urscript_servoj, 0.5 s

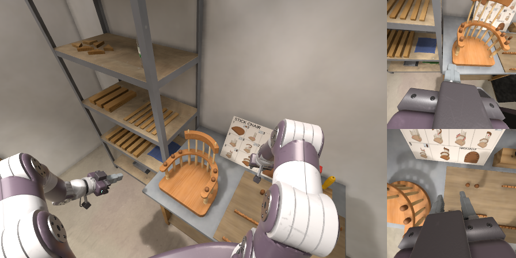R joints 33 14 57 81 5 5 -10, 434 -427 1058, 33 -20 -92, -48 -88 2, 41. L joints 28 39 36 86 -93 -54 20, 511 220 1073, 50 -65 -57, -80 -59 -3, 0. Torso joints 896. Base. Camera 23 -18 1776, 71 -16 -69, -22 -98 0
servoj([0.5727, 0.2493, 1.0028, 1.4111, 0.0937, 0.0804, -0.1728]) # right
rq_move(145) # right
servoj([0.4814, 0.6854, 0.6328, 1.5017, -1.6258, -0.9427, 0.3551]) # left
rq_move(255) # left
set_torso([0.896])
set_base([0.000, 0.000, 0.0000])

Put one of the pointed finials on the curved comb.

servoj([0.7039, 0.6518, 0.9497, 1.2363, -0.0176, -0.1211, -0.0115]) # right
servoj([0.4819, 0.6767, 0.6287, 1.5102, -1.6295, -0.9434, 0.3605]) # left
set_torso([0.892])
set_base([0.000, 0.000, -0.0002])
